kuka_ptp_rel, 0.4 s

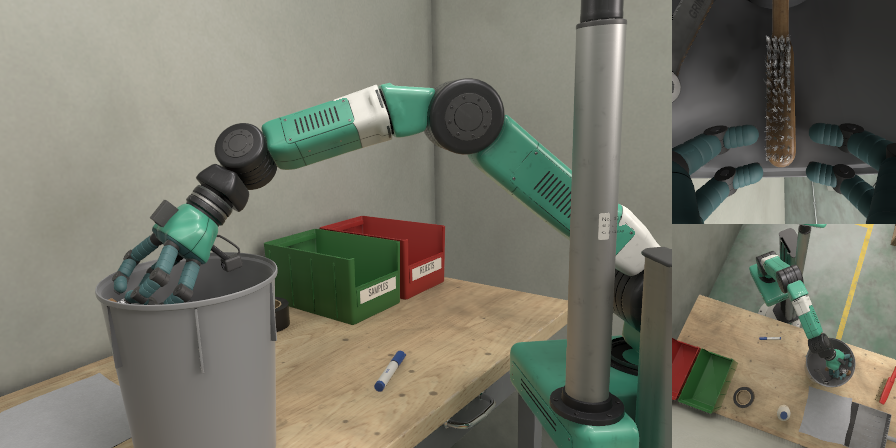R joints -88 40 64 37 41 -145, -17 734 247, -38 61 -70, -85 -53 0, 39, tips 18 -27 130, 18 28 131, -18 26 130, -18 -26 131. Torso joints 801. Camera -724 483 488, 98 -3 -21, -4 -100 -6

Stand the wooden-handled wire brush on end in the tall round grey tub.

PTP_REL {A1 2.45, A2 -6.18, A3 -0.09, A4 -2.23, A5 6.50, A6 2.48}
GRIP(37.3)
